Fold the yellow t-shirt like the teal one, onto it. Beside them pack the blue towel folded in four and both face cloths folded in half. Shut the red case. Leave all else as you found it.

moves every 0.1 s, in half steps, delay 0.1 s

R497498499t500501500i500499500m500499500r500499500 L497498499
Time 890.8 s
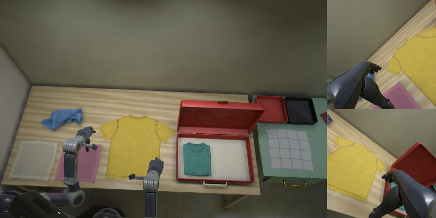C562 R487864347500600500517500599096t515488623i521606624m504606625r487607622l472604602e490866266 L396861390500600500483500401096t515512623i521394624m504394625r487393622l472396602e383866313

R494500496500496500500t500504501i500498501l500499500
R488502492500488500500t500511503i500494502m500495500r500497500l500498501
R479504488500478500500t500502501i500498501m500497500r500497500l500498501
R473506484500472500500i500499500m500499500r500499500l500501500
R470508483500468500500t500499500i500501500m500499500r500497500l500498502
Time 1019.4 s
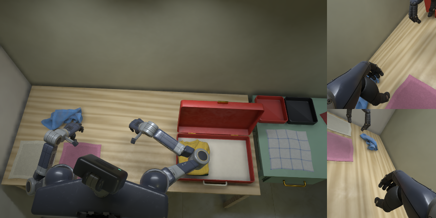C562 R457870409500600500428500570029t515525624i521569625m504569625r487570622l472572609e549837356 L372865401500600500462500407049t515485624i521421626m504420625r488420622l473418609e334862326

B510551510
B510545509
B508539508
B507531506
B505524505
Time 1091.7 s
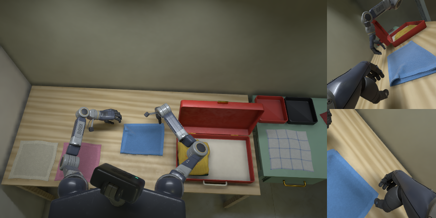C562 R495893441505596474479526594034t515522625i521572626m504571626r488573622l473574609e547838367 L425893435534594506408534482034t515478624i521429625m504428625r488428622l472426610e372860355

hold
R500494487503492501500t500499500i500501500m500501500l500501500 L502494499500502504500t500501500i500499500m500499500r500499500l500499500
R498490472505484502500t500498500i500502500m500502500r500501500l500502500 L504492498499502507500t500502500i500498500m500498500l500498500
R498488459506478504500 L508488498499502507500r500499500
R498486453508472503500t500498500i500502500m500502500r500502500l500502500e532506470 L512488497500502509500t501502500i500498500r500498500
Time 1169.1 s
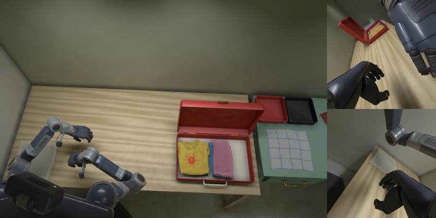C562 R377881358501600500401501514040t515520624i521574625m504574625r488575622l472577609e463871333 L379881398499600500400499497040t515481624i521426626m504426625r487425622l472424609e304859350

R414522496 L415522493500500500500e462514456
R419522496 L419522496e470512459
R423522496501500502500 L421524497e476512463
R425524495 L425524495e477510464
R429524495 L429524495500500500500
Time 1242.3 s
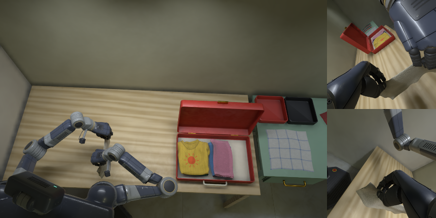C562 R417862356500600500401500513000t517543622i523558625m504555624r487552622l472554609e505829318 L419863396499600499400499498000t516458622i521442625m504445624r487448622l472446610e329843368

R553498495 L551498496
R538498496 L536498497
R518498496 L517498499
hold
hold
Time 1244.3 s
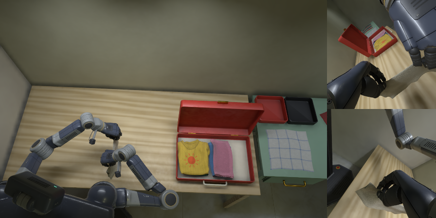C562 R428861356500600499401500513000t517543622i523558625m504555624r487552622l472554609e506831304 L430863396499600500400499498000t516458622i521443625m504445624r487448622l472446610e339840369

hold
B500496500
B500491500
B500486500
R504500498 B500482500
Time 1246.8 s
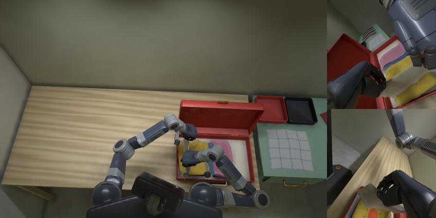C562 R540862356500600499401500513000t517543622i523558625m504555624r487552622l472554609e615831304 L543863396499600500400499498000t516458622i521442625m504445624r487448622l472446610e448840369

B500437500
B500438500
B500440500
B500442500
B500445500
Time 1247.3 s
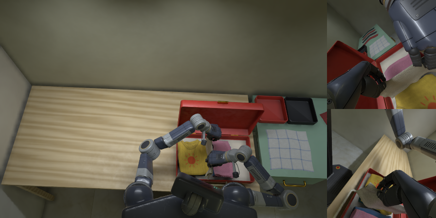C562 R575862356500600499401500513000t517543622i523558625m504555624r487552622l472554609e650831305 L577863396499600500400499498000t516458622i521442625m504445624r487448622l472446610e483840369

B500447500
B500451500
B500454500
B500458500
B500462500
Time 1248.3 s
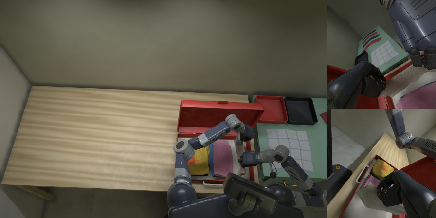C562 R619862356500600499401500513000t517543622i523558625m504555624r487552622l472554609e696831305 L622863396499600500400499498000t516458622i521442625m504445624r487448622l472446610e529840370

B500489500
B500494500
hold
hold
hold
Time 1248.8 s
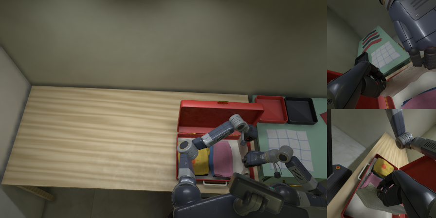C562 R623862356500600499401500513000t517543622i523558625m504555624r487552622l472554609e701831305 L626863396499600500400499498000t516458622i521442625m504445624r487448622l472446610e534840370

hold
hold
hold
hold
hold
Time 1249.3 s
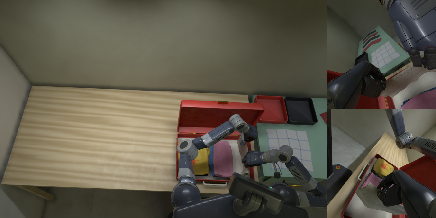C562 R623862356500600499401500513000t517543622i523558625m504555624r487552622l472554609e701831305 L626863396499600500400499498000t516458622i521442625m504445624r487448622l472446610e534840370

hold
hold
hold
hold
hold
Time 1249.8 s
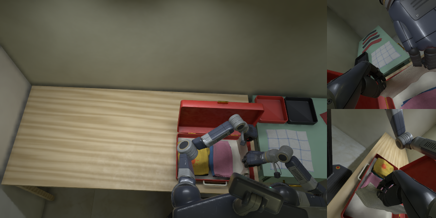C562 R623862356500600499401500513000t517543622i523558625m504555624r487552622l472554609e701831305 L625863396499600500400499498000t516458622i521442625m504445624r487448622l472446610e534840370

hold
hold
hold
hold
hold
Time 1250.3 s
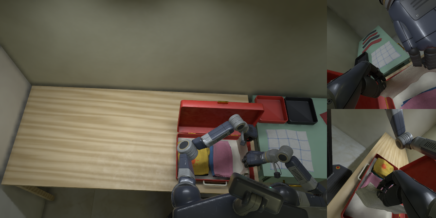C562 R623862356500600499401500513000t517543622i523558625m504555624r487552622l472554609e701831305 L625863396499600500400499498000t516458622i521442625m504445624r487448622l472446610e534840370

hold
hold
hold
hold
hold
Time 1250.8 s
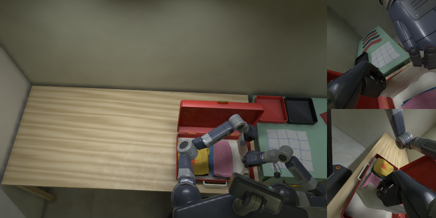C562 R623862356500600499401500513000t517543622i523558625m504555624r487552622l472554609e701831305 L625863396499600500400499498000t516458622i521442625m504445624r487448622l472446610e534840370

hold
hold
hold
hold
hold
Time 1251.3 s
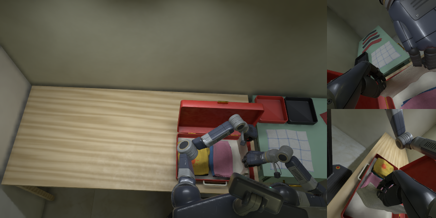C562 R623862356500600499401500513000t517543622i523558625m504555624r487552622l472554609e701831305 L625863396499600500400499498000t516458622i521442625m504445624r487448622l472446610e534840370

hold
hold
hold
hold
hold
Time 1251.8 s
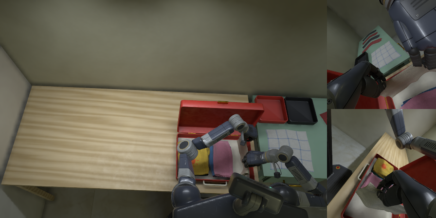C562 R623862356500600499401500513000t517543622i523558625m504555624r487552622l472554609e701831305 L625863396499600500400499498000t516458622i521442625m504445624r487448622l472446610e534840370

hold
hold
hold
hold
R505508502 L505506502
R514518507 L513514505
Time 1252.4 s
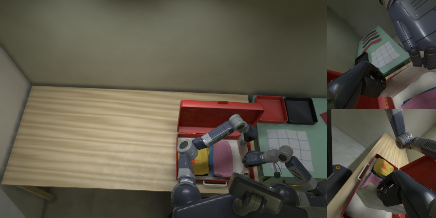C562 R623862356500600499401500513000t517543622i523558625m504555624r487552622l472554609e701831305 L625863396499600500400499498000t516458622i521442625m504445624r487448622l472446610e534840370

R520526510 L519522509
R520532510 L520528510
R515534508 L513530509
R507534506502498499500 L506530504501500497500
R498536501 L498534501
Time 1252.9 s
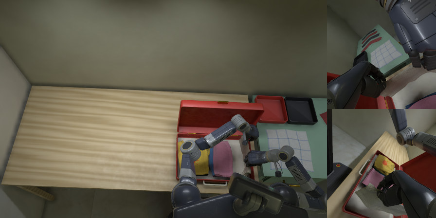C562 R628869359500600499401500513000t517543622i523558625m504555624r487552622l472554609e700836301 L630869399499600500400499498000t516458622i521442625m504445624r487448622l472446610e538840369

R495536498e494514492 L493538499
R493534499i497482492e495512494 L491534500
R490528498e495512498 L490528498
R484516499e498510505 L486518498
R479508499i500482493e499506512 L479508499
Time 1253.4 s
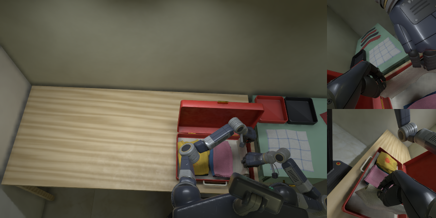C562 R627879360500600500401500512000t516543622i520558625m504555624r487552622l472554609e698840299 L629879399500600500400500497000t516458622i521442625m504445624r487448622l472446610e537845366

R473502499e499506521 L473502499
R467500500e499508522 L467500500
R464500499t503525487e497506528 L465502501
R464502499r500499500e496506529 L463502502
R465502501e496506530 L464500499
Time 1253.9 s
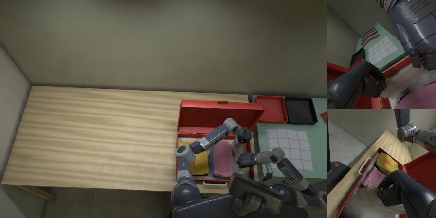C562 R620880360501600500401501512000t516543622i521558626m504555624r487552622l472554609e697841305 L622880400500600500400500498000t516458622i521442625m504445624r487448622l472446610e531848365

R467500500e496506529 L466500498
R466500498t503526487l500499500e494508529 L467502500
R467502500e496506529 L468502502
R467502500 L469502499
R469502499m501493497 L469502499
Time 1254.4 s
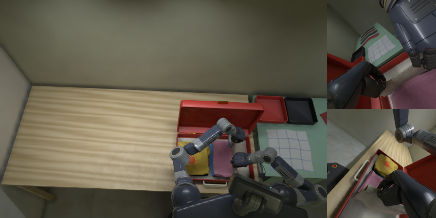C562 R611881361500600500401500512000t516544622i521558626m504555624r487552622l472554609e696843313 L613881400500600500400500498000t516458622i521442625m504445624r487448622l472446610e524851364

R469502499i499481492 L469502499
R469504499 L470502501
R471504498 L470504501
R471506498 L471506500
R471508500r500499500 L471506500
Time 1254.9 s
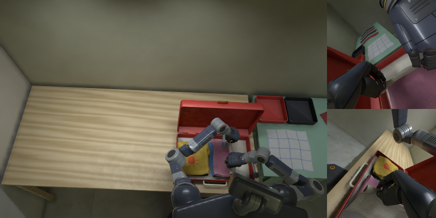C562 R603882361501600500401501512000t518544622i525558626m504555624r487552622l472553609e693845321 L605882400500600500400500498000t516458622i521442625m504445624r487448622l472446610e518854362

R471508500 L471508500e480504494
R472510497 L471510500
R474512497 L473512499
R475514498 L477514498
R478514499 L478514499
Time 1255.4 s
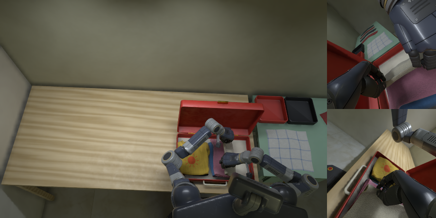C562 R596885361501600500401501512000t518544622i525558626m504555624r487551622l472553609e689848327 L599885401500600500400500497000t516458622i521442625m504445624r487448622l472446610e513856359

R478516499 L478516499
R479518499501500502500 L478518501
R481520498 L480520500
R481522498 L482522499
R484522499 L484522499
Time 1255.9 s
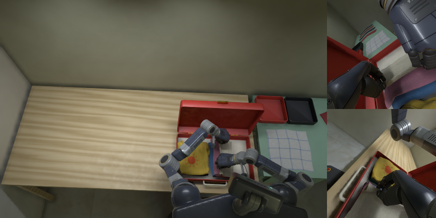C562 R590890362500600500401500512000t518544622i525558626m504555624r487551622l472553609e686851329 L593890401500600500400500498000t516458622i521442625m504445624r487448622l472446610e510859355

R486522498 L485522500
R488522497 L487522500
R490520498 L488520499
R493516499 L493516499
R495512498 L495512498
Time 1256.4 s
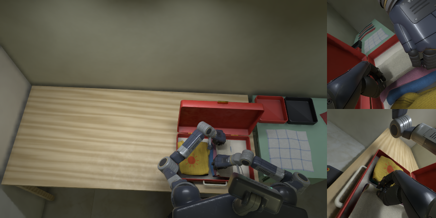C562 R587896362500600500401500512000t518544622i525558626m504555624r487551622l472553609e683854330 L589896401500600500400500498000t516458622i521442625m504445624r487448622l472446610e508862352

hold
hold
hold
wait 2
R497498499
hold
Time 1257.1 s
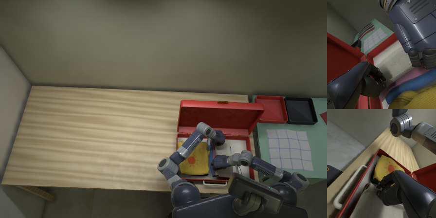C562 R586898362500600500401500512000t518544622i525558626m504555624r487551622l472553609e682855330 L588898401500600500400500498000t516458622i521442625m504445624r487448622l472446610e508863351

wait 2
Rt500523488i495483493m500494497r500501500 Lt502476489i499516494m500506497
R498500496t499510495i496491496m500499499r500504500l500504500 Lt501488496i499509497m500502499r500496500l500496500
Rt498495501i497499499m500504501r500507500l499508500 Lt499503500i499500499m500497500r500492500l500495500
Rt498489502i499502500m500506502r500508500l499508500 Lt499508502i499498500m500495501l500493500
Rt499489502m500505501r500506500l500506500 Lt499509502i499498500r500495500l500494500
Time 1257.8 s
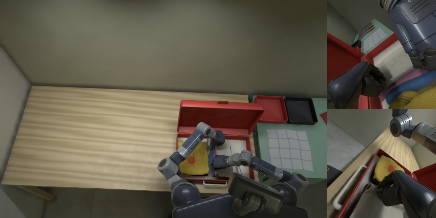C562 R586898362500600500401500512000t516543622i522559626m504555624r487554622l472556609e682855330 L588898401500600500400500498000t516458623i522442626m504444625r487446622l472444610e508863351

Rt499492501i500502500 Lt499508501i500498500
Rt500498501m500501500 Lt500503500
Lt500499500r500499500
Rt500498500i500503500m500502500r500503500l500503500 Lt500502500i500497500m500497500r500496500l500497500
Lt500502500
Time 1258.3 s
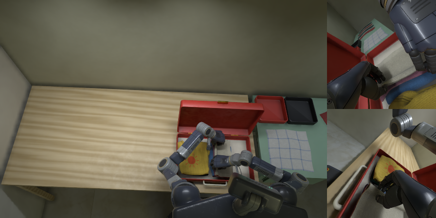C562 R586898362500600500401500512013t515532625i521561625m504561625r487561622l472563609e682855330 L588898401500600500400500498013t515467624i521440625m504439626r487439622l472437610e508863351

hold
hold
Rt500497500i500503500m500504500r500503500l501503500 Lt500503500i500497500m500497500r500497500l500496500
hold
Rl500502500
Lt500501500i500499500
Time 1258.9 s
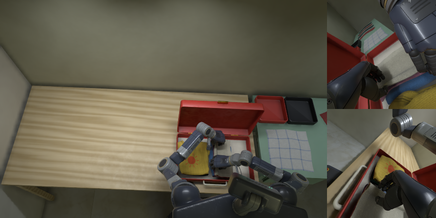C562 R586898362500600500401500512022t515528624i521566625m504566625r487566622l473568609e682855330 L588898401500600500400500498022t515472624i521435625m504434626r487434622l472432610e508863351

Rt500498500i500502500m500502500r500503500l500502500 Lt500503500i500497500m500498500r500498500l500498500
hold
Lt500502500
hold
R499496498t500498500i500502500m500501500r500501500l500502500 L499498498t500502500i500499500m500498500r500498500l500498500
R499492498 L499494498
